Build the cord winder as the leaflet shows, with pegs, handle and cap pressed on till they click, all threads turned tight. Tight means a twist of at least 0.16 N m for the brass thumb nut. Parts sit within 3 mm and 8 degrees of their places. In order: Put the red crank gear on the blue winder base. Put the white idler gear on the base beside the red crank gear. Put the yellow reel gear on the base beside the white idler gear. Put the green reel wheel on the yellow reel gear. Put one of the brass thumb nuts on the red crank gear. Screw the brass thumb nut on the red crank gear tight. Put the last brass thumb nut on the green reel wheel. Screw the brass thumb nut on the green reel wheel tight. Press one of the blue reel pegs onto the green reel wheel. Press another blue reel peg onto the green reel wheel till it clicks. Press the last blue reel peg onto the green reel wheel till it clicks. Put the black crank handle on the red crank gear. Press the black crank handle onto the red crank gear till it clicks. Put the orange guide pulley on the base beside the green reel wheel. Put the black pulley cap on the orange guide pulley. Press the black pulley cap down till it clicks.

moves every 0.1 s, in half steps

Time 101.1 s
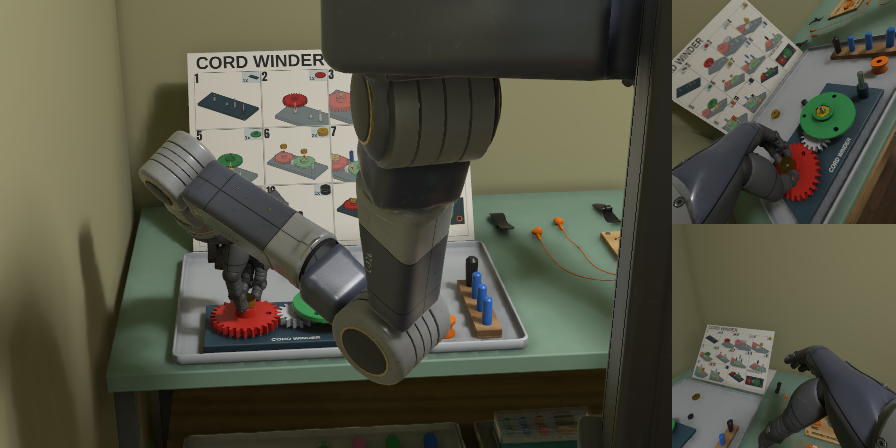C524 R590606578435572526499465594096t515488623i521606624m504606625r487607622l472604602e624635486 L469664565500600500461500408018t521469623i523435625m504437624r490459557l479459552e512638497

L501498498500534500500t496470487m501513494r499499499l500499498
L503498499500524500500
L503498497500514500500
Lt493470487i498518494m501511495r500499499
L503498497
hold
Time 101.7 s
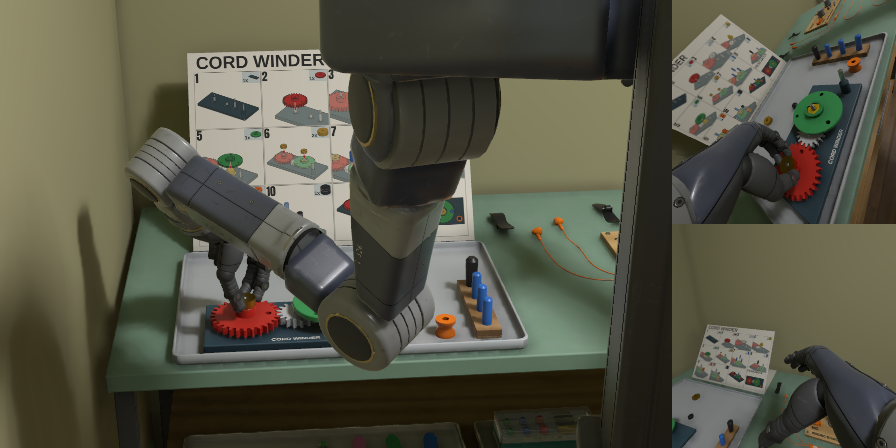C524 R590606578435572526499465594096t515488623i521606624m504606625r487607622l472604602e624635486 L468664565500600500448500415017t521468623i524434625m505438624r490457556l478458551e509636500

hold
Lt492470487r500499500
hold
Lt491470487
hold
Lt490470486
hold
Lt494483494i499510497m501506497
Lt501498500i500501500m500501500
Lt502501500i500499500m500499500
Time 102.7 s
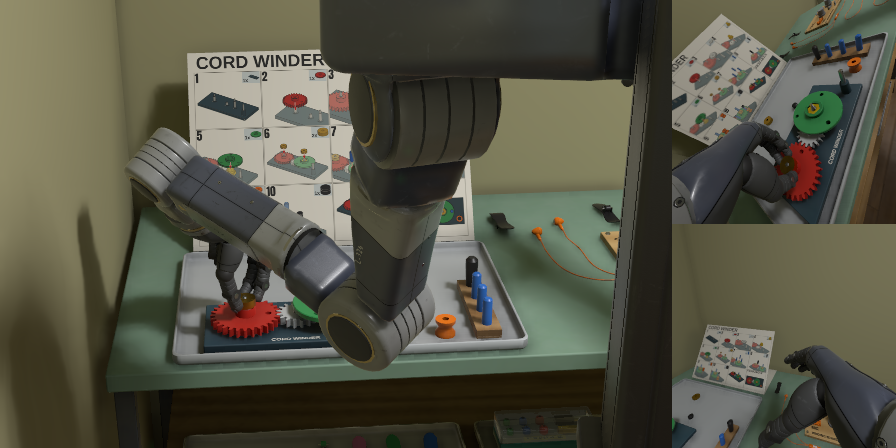C524 R590606578435572526499465594096t515488623i521606624m504606625r487607622l472604602e624635486 L469664565500600500448500415019t519470624i524434625m505437624r490457556l478458551e509636500

Lt501502500i500497500m500498500
Lt500503500i500496500m500496500
Lt500503500i500496500
Li500499500m500497500
Lt500502500i500501500m500499500
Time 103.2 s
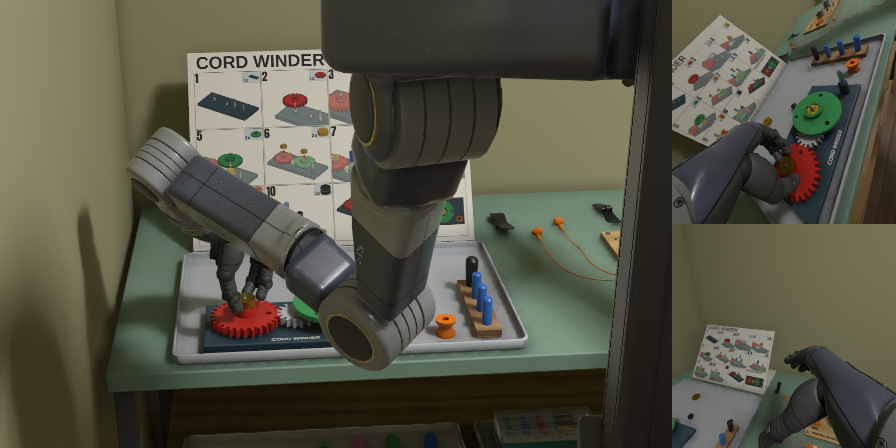C524 R590606578435572526499465594096t515488623i521606624m504606625r487607622l472604602e624635486 L469664565500600500447500415027t520473624i524429625m505433624r490457556l478458551e509636500

L501498498500494500500t498502500m501499500r500500503l500501501
L501498498500480500500t497502500m501499500r500503506l501502505
L501498498500462500500t497502500i500499500m501498501r500501504l500502504
L503498497500444500500t497501500r500502506l501501506
L503498497500440500500t498498500i500501500m501500500r500501505l500501505
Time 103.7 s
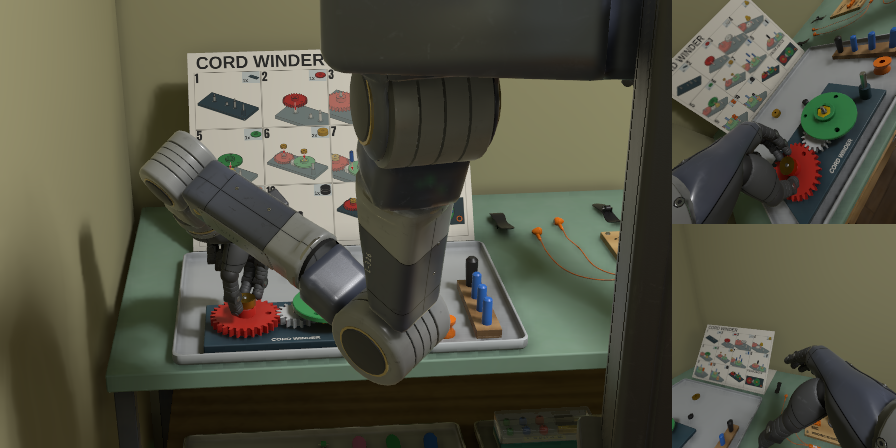C524 R590606578435572526499465594096t515488623i521606624m504606625r487607622l472604602e624635486 L469664565500600499472499404031t516476624i524430625m506430625r490459562l478460556e513639496

L502498496502450501500t500485497i499508499m500507498r500501503l501500503
L501498498502468501500t500496500i500505500m500505500r500500502l500500502
L501498498500486500500t500502501i500504500m500504501
Lt501490497i499505498m500505498r500500499l500500499
Lt503472490i498512496m499512495r500500497l500500497
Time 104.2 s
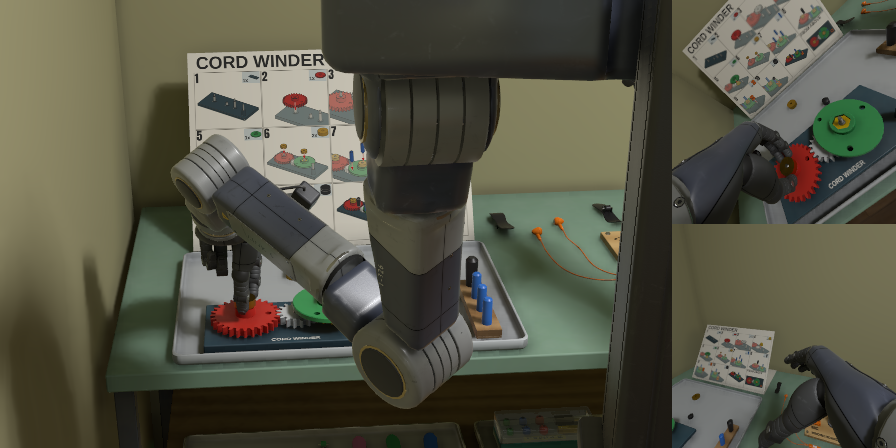C524 R590606578435572526499465594096t515488623i521606624m504606625r487607622l472604602e624635486 L469664565500600500497500400022t515472624i524435625m506434625r490460566l479461559e517641490

Lt505461482i497519493m499518491l501500497
Lt504463482r500500497l501499497
L500498500500502500500t504463482i497521492m499519491r500500497
L500498500500508500500i497522492l500500498
L500498500500516500500r500500497l500500498
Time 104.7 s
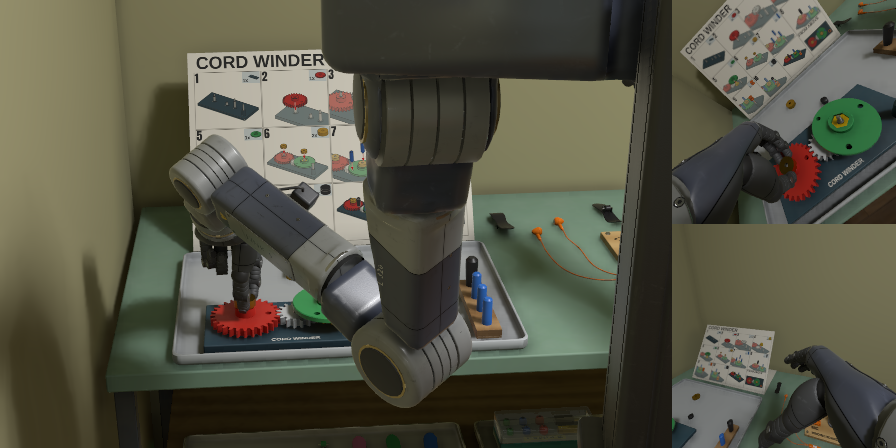C524 R590606578435572526499465594096t515488623i521606624m504606625r487607622l472604602e624635486 L469664565500600500495500400018t516469623i524435625m504436624r490460561l479460555e517640491

L500498500500526500500m501517492l500500498
L501498498502536501500
L501498498502540501500t501463481r500499498l500499498
L503498499500542500500e481484535
L503498499500540500500t497464482r500499498
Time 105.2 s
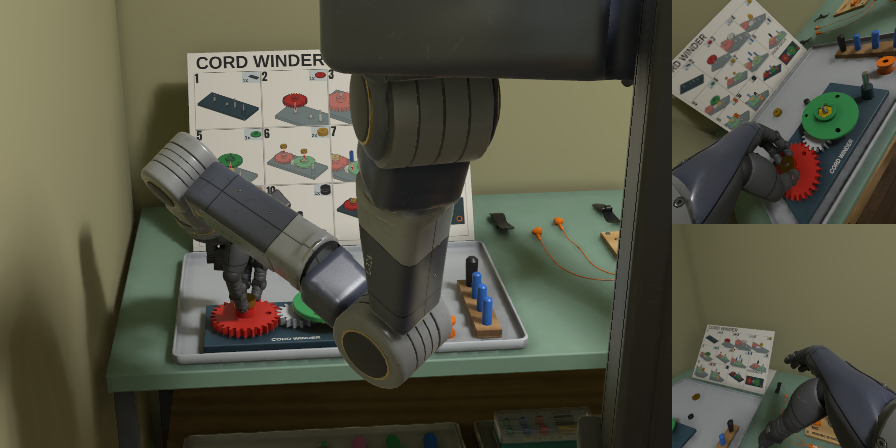C524 R590606578435572526499465594096t515488623i521606624m504606625r487607622l472604602e624635486 L469664565500600500464500407017t522468623i525435625m504437624r490459558l478459552e512638497

L503498499500532500500
L501498498500522500500t494464482r499499499l500499499
L501498498500514500500
L503498497500508500500t493463481m501515493r499499499
hold
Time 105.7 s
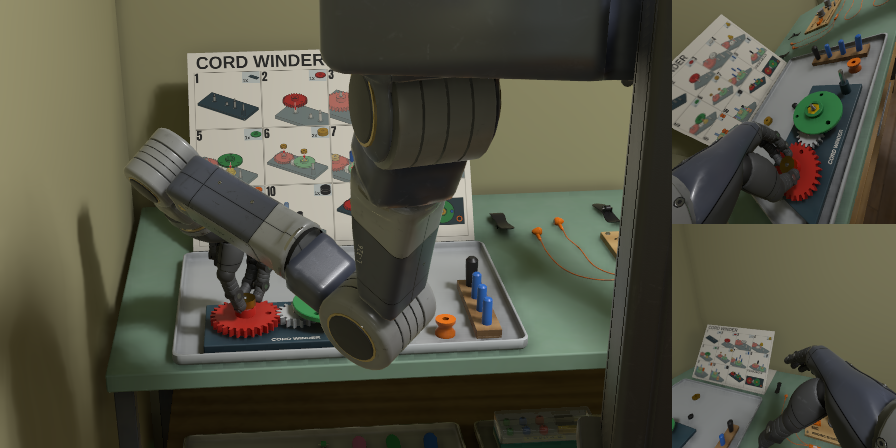C524 R590606578435572526499465594096t515488623i521606624m504606625r487607622l472604602e624635487 L469664565500600500447500415016t522468623i524435625m504438624r490458556l478458551e509636501

hold
Lt492464481r500499500
hold
Lt491464481
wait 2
Lt495479492i498512496m501509496
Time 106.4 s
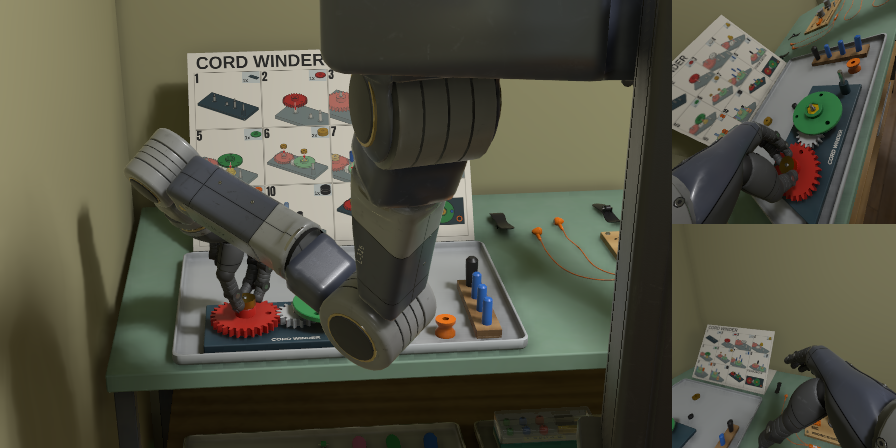C524 R590606578435572526499465594096t515488623i521606624m504606625r487607622l472604602e624635487 L469664565500600500448500415017t519469623i524435625m504437624r490457556l478458551e509636501

Lt500498500i500501500m500501500
Lt501501500i500499500m500499500
Lt501502500i500497500m500497500
Lt500502500i500496500m500496500
L501498498t499505500i500495500m500495500r500501502l500501501
Lt497505500i500498500m501494500r500503503l500502504
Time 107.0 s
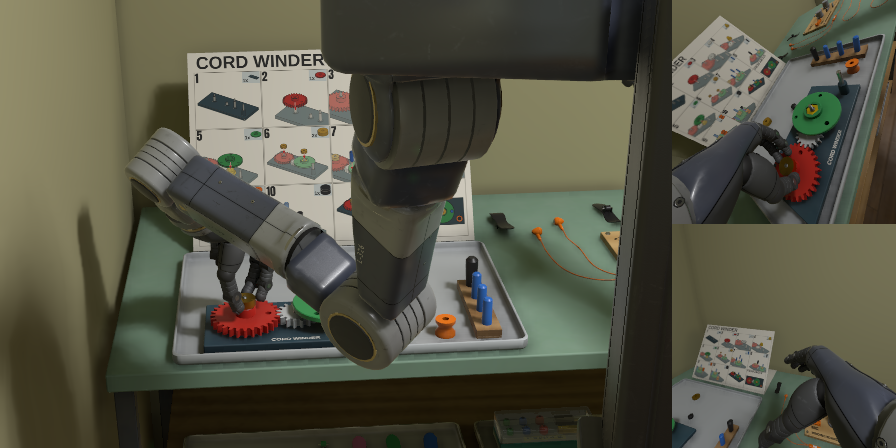C524 R590606578435572526499465594096t515488623i521606624m504606625r487607622l472604602e624635486 L469664565500600500447500415026t520473624i524430625m504433625r490457556l478458551e509636501

Lt496504501m502497501r500502506l501503504
L501498498500492500500i499501500r500501504l501501505
L501498498500480500500t498500500r500500503
L502498496500464500500r500500502l500500503
L502498496500448500500t499500500r500500502
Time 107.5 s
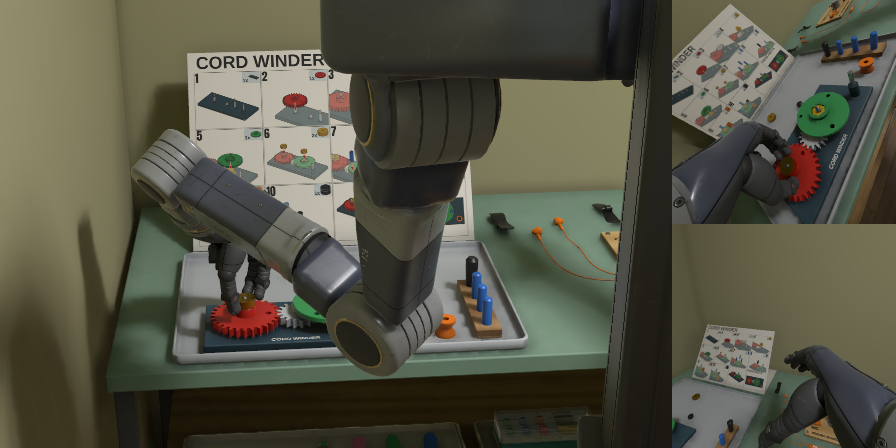C524 R590606578435572526499465594096t515488623i521606624m504606625r487607622l472604602e624635487 L469664565500600500460500408031t516476624i524430625m506429625r490460563l478460557e511637498

L503498497500444500500t499498500i500501500m500502500r500500503l501501502
L503498497502454501500t500485496i499507498m500508497r500500501l501500500
L501498498502470501500t500495500i500505500m500505500r500500502l501500501
L501498498500486500500t500501501m500501501l500500501
Lt501490497i500504499m500505498r500499500l500499500
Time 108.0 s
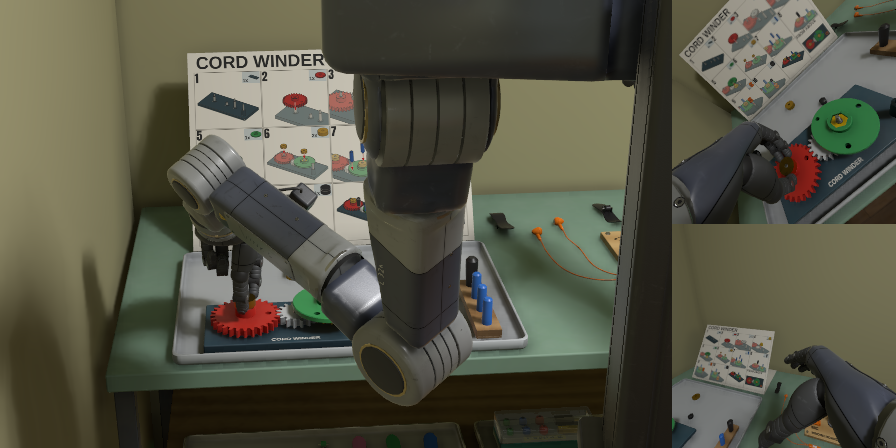C524 R590606578435572526499465594096t515488623i521606624m504606625r487607622l472604602e624635487 L469664565500600500494500400024t515472624i524434625m506433626r490460566l479461559e517640491

Lt503473490i498511496m499513494r500500497l500500498
Lt505461481i497518493m499519491
Lt504464483r500500497l501500497
L500498500499502502500t504463483i498520493m500519492r500500497
L500498500499508502500l501499498
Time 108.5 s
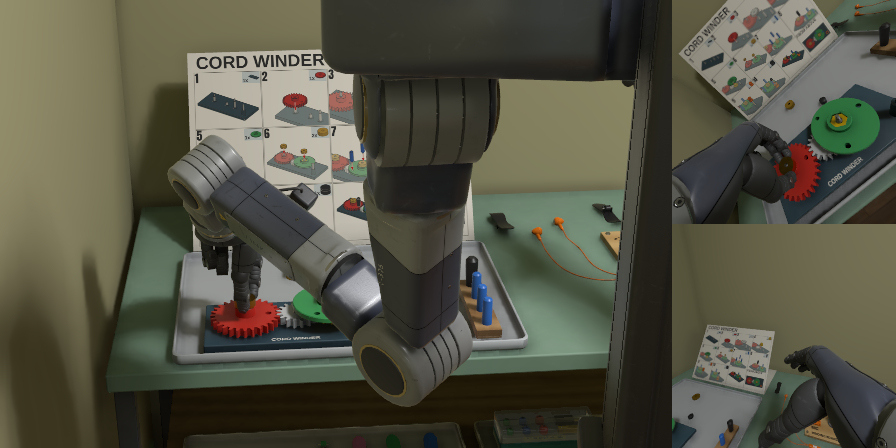C524 R590606578435572526499465594096t515488623i521606624m504606625r487607622l472604602e624635487 L469664565500600500494500400019t516469623i523435625m505435624r490460562l479461556e517640491

L500498500500516500500t503463482r500500497l500499498
L501498498501526498500l500500498
L501498498500532500500
L501498498500538500500r500499497l500499498
L501498498502540501500
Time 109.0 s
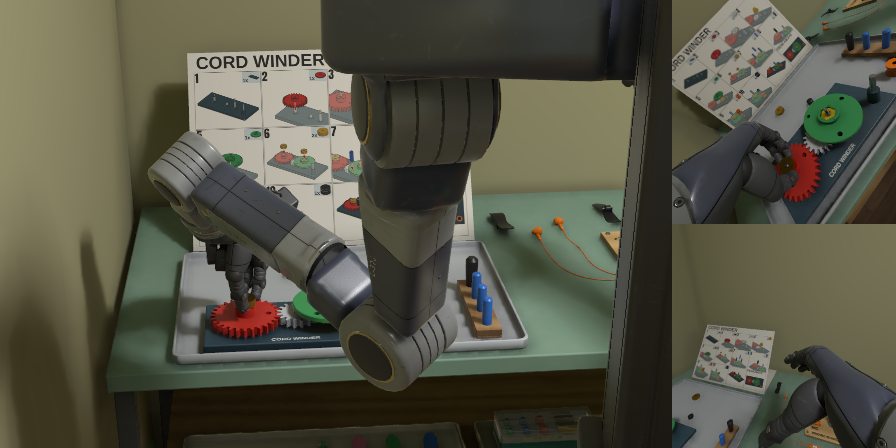C524 R590606578435572526499465594096t515488623i521606624m504606625r487607622l472604602e624635487 L469664565500600500470500405018t520469624i524436625m506436624r490459558l479460553e513638496

L501498498500538500500
L501498498500530500500t496464482r500499499l500499498
L501498498500522500500
L502498496500514500500t492464481m500516492r500499499
hold
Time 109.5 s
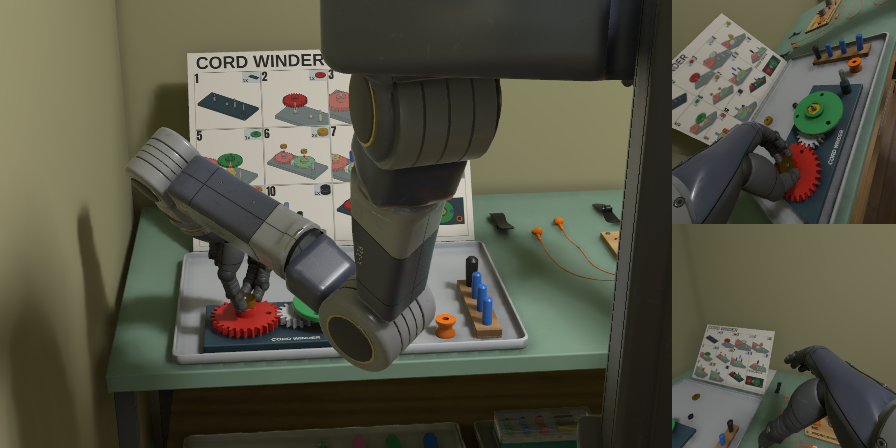C524 R590606578435572526499465594096t515488623i521606624m504606625r487607622l472604602e624635487 L469664565500600500448500415017t522468623i524435625m505437624r490458556l478458551e509636500

L503498497
Lt492464482r499499500
hold
hold
Lt491464481
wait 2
Lt495479492i498512496m500509496
Lt501498500i500501500m500501500
Lt501501500i500499500m500499500
